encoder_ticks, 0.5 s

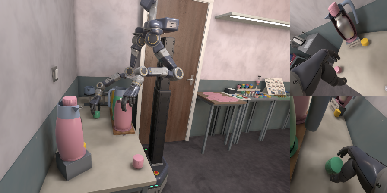R joints -19 21 27 36 35 -46 -91, 468 -68 64, 0 1 -100, 49 87 0, 74, tips 15 3 125, 24 91 126, 6 91 125, -10 40 66, -21 39 60. L joints -17 -36 43 119 4 -59 34, 269 418 289, -1 0 -100, -67 -74 1, 67, tips 15 -6 124, 24 -87 125, 7 -87 125, -10 -41 65, -22 -39 59. Torso joints 828. Base. Camera 432 1302 635, -28 -92 -29, -96 27 8
1834,2291,2356,2459,2450,1520,1013,74,15,3,125,24,91,126,6,91,125,-10,40,66,-21,39,60,1852,1638,2532,3403,2090,1375,2436,67,15,-6,124,24,-87,125,7,-87,125,-10,-41,65,-22,-39,59,828,0,0,2048

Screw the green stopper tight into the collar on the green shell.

1851,2310,2359,2405,2461,1545,975,73,15,3,125,24,90,125,6,89,125,-10,40,67,-21,39,60,1853,1637,2532,3403,2090,1375,2436,66,15,-6,124,24,-88,125,7,-87,125,-10,-41,65,-21,-39,59,828,0,0,2048
